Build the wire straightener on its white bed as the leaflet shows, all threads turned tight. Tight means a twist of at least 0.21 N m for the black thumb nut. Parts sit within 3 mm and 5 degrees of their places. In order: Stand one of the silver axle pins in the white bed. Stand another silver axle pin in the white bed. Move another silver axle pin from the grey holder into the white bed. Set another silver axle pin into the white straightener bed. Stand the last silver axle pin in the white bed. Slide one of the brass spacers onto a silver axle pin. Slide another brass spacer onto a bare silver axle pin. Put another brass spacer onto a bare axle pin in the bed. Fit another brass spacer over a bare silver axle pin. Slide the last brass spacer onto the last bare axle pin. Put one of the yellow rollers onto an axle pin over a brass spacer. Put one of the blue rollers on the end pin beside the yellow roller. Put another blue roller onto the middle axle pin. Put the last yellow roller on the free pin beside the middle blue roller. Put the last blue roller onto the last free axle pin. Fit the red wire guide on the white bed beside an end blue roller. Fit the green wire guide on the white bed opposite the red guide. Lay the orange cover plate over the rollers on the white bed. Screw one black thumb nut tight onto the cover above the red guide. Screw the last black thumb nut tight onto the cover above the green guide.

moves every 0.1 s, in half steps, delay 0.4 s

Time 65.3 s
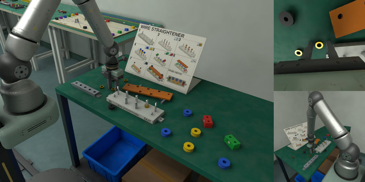C532 R470656496500600500578500438038e430519477

hold
hold
R500496500
R502476498
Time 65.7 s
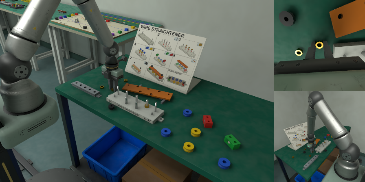C532 R470656496500600500578500438021e430519477

R505450494
R512426479
R524414462
R538424443
R549444428
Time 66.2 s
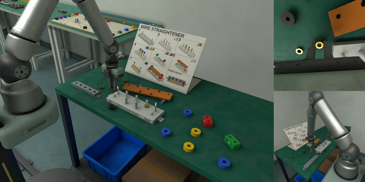C532 R471653496500600500578500438021e428518476

R556466415
R559484411
R561496409
R561504409
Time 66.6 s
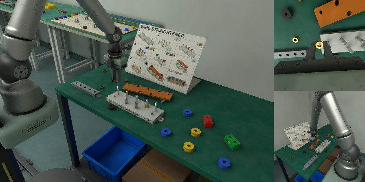C532 R477636486500600500578500438021e422509466

R561512411
R556520417e548522484
R538530441
R519534470
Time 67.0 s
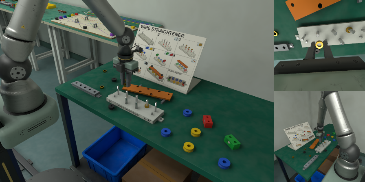C532 R490633466500600500578500438021e427508457

R507522489
hold
hold
R500504502
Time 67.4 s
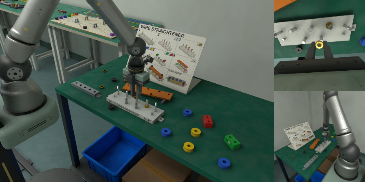C532 R500638451500600500578500438021e438513453

R502510502
R500514500
R500520500
R500526500
R500530500
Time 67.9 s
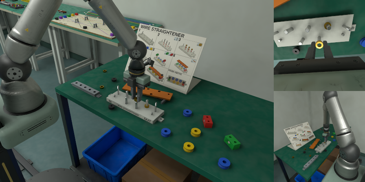C532 R501640450500600500578500438021e440514453

R500530500
R500530502
R500522500
R500514500
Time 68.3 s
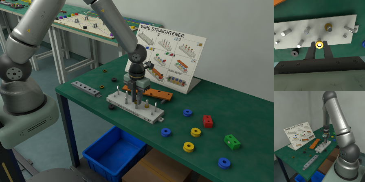C532 R501645450500600500578500438021e444517454

R500508500
hold
hold
R500502500500500500517
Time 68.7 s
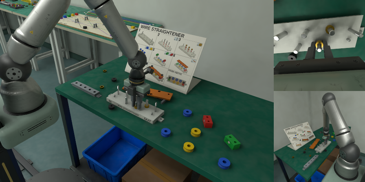C532 R501651450500600500578500438021e447520454

hold
hold
hold
R500486500
R500464500
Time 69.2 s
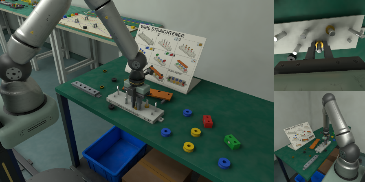C532 R501652450500600500578500438038e447520454

R496446504
R489438509
R475444528
R455462554
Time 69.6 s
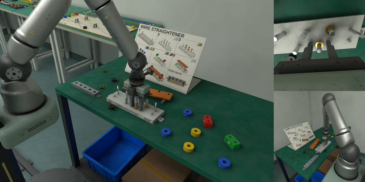C532 R501651450500600500578500438038e447520454

R439478571
R430486576
R430492576
R430498578
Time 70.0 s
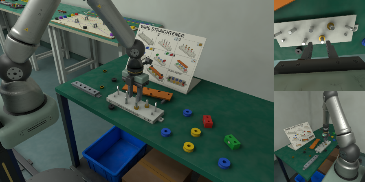C532 R497637455500600500578500438038e434511455

R430502578
R430504578
R430508578
R430512576
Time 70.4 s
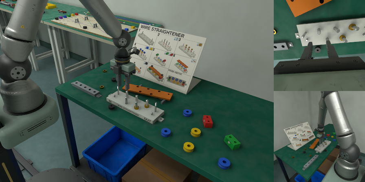C532 R484634470500600500578500438038e425508458

R435524572e476508542
R441542567
R457550550
R478548524
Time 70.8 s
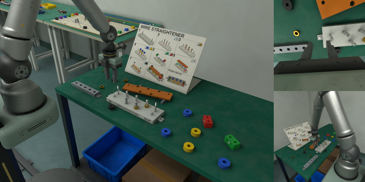C532 R468636487500600500578500438038e417506463

R491536507
R498516502
hold
hold
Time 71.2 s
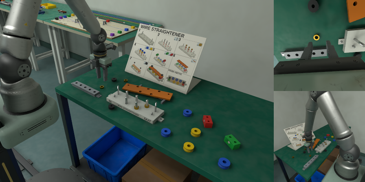C532 R455644501500600500578500438038e414509473

hold
R500520500
R502538500
R502540502
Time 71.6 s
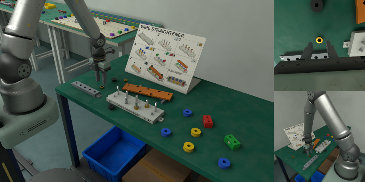C532 R454648502500600500578500438038e416512476

R500528500
R500516500
hold
hold
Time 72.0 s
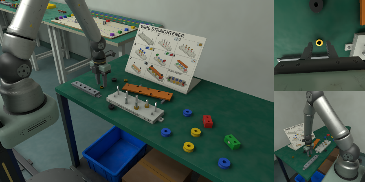C532 R454654502500600500578500438038e419514478

hold
R500500500500500500462
hold
hold
hold
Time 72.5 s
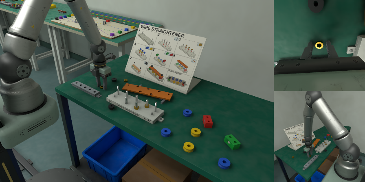C532 R454656502500600500578500438038e421517480

R500488498
R502468496
R513448489
R528432477
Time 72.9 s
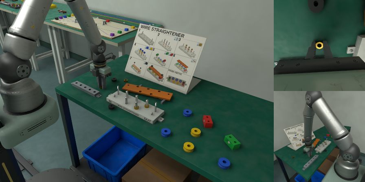C532 R454657502500600500578500438020e421517480

R546432462
R559444451
R568460444
R572472441
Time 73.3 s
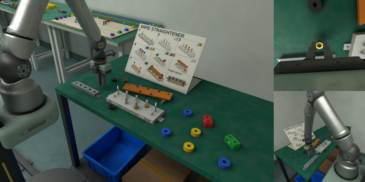C532 R456648500500600500578500438020e417511473

R574482439
R574490437
R574494437
R574498437
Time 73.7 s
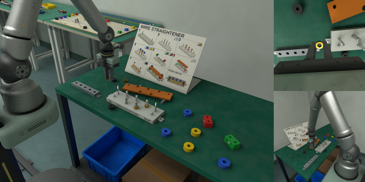C532 R468637491500600500578500438020e418507466

R574504439e543520492
R572510441
R557518453
R533528473
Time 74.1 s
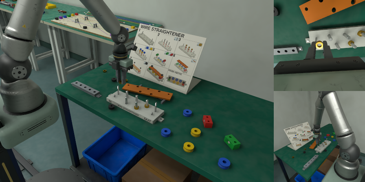C532 R487634475500600500578500438020e428510460

R513524489
R504512496
hold
hold
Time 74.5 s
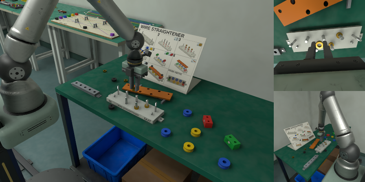C532 R500636464499600500578501438020e436514459

hold
R500504502
R500510502
R500514500
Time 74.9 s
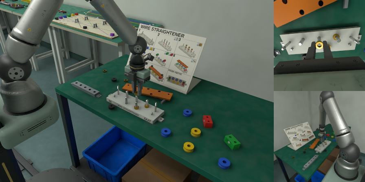C532 R501640463500600500578500438020e439516459

R500520500
R500526500
R500532500
R500530500
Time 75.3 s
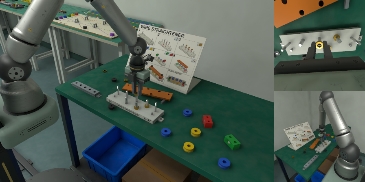C532 R501641463500600500578500438020e440516459

R500528500
R500522500
R500516500
R500508500
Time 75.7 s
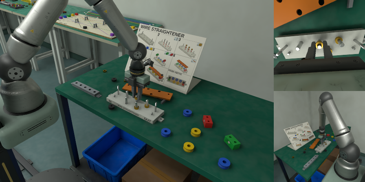C532 R501647463500600500578500438020e443519460

hold
hold
R500502500500498500518
hold
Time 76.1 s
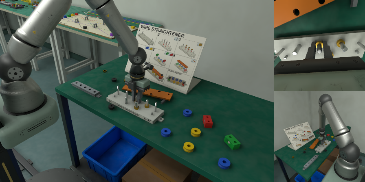C532 R501652463500600500578500438020e446521460

R500502500500500500500
hold
R500486500
R500464500
R498448504
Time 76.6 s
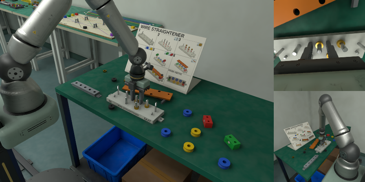C532 R501652463500600500579500438038e446522460

R497442512
R491452533
R484472565
R477488588
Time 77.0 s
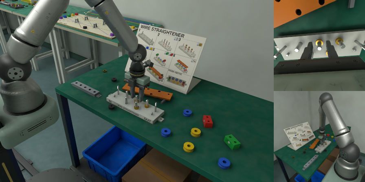C532 R501647463500600500578500438038e444520460

R473498598
R470502600
R472504600
R474506600
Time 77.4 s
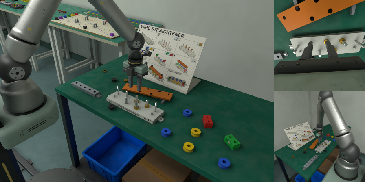C532 R498638476500600500578500438038e435515464

R474510600e483520553
R473518596
R475526592
R481534573
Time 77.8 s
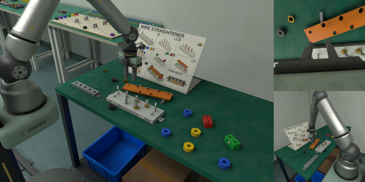C532 R492638499500600500578500438038e431518473

R488540541
R496530518
R499514506
hold
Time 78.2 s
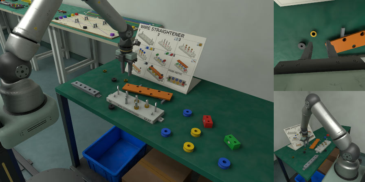C532 R487643517500600500578500438038e429522482

R500500498
hold
hold
R500520500
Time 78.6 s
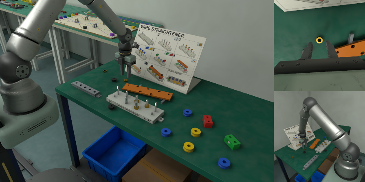C532 R486648520500600500578500438038e430526487

R500538502
R502540502
R502528500
R500516500
hold
